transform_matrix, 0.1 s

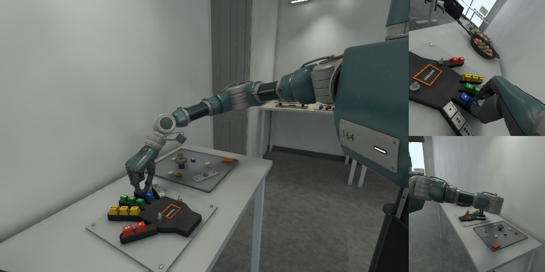R 597 -191 50, 6 7 -100, 61 79 9, 0, tips 15 36 124, 16 58 125, 7 44 63, -10 43 57, -22 41 51. Base. Camera 385 355 407, 2 -95 -31, -100 -1 -3
matrix: -0.789 0.611 0.057 0.597 0.614 0.786 0.067 -0.191 -0.004 0.088 -0.996 0.050; gripper: 0.000; thumb: 0.015 0.036 0.124; index: 0.016 0.058 0.125; middle: 0.007 0.044 0.063; ring: -0.010 0.043 0.057; little: -0.022 0.041 0.051
base: 0.000 0.000 0.000

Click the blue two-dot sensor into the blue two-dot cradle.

matrix: -0.791 0.611 0.046 0.593 0.612 0.788 0.062 -0.193 0.002 0.077 -0.997 0.034; thumb: 0.020 0.069 0.107; index: 0.023 0.025 0.108; middle: 0.006 0.045 0.063; ring: -0.010 0.043 0.056
